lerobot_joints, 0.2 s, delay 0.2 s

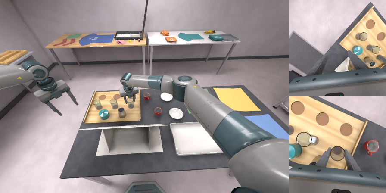R joints 76 -1 -97 59 -109 70 -130, 736 79 76, 20 5 -98, 26 -97 0, 55. L joints 102 66 -111 106 -88 78 -91, 567 424 227, 0 0 -100, 77 -64 0, 86. Torso joints 854. Base. Camera 155 -16 731, 69 -3 -72, -5 -100 -1
{"right_j1.pos": 76.4, "right_j2.pos": -0.9, "right_j3.pos": -96.8, "right_j4.pos": 59.5, "right_j5.pos": -109.1, "right_j6.pos": 69.7, "right_j7.pos": -130.1, "right_grip.pos": 43, "left_j1.pos": 102.4, "left_j2.pos": 66.2, "left_j3.pos": -111.1, "left_j4.pos": 106.5, "left_j5.pos": -88.1, "left_j6.pos": 78.1, "left_j7.pos": -90.7, "left_grip.pos": 67, "t1.pos": 854.1, "forward.pos": 0.0, "left.pos": 0.0, "turn_left.pos": 0.0}

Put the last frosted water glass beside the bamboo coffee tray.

{"right_j1.pos": 76.0, "right_j2.pos": -1.0, "right_j3.pos": -97.0, "right_j4.pos": 59.1, "right_j5.pos": -109.2, "right_j6.pos": 69.3, "right_j7.pos": -130.3, "right_grip.pos": 40, "left_j1.pos": 102.4, "left_j2.pos": 66.2, "left_j3.pos": -111.1, "left_j4.pos": 106.5, "left_j5.pos": -88.2, "left_j6.pos": 78.1, "left_j7.pos": -90.7, "left_grip.pos": 67, "t1.pos": 854.2, "forward.pos": 0.2, "left.pos": 0.1, "turn_left.pos": 0.0}
